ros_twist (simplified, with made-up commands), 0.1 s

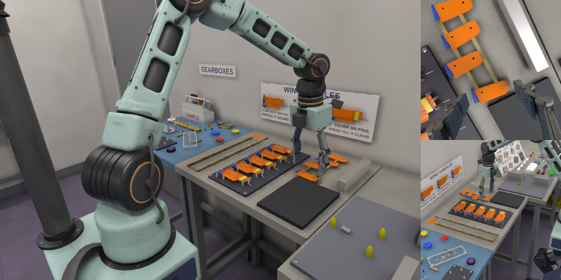R 541 -79 44, 7 -2 -100, -23 -97 0, 82. Base. Camera -116 -423 423, 59 71 -38, 75 -66 -7

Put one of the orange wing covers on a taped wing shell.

twist: {linear: {x: 0.011, y: 0.005, z: -0.030}, angular: {x: 0.05, y: -0.04, z: 0.00}}
gripper: {position: 0.082}
cmd_vel: {linear: {x: 0.000, y: 0.000}, angular: {z: 0.00}}
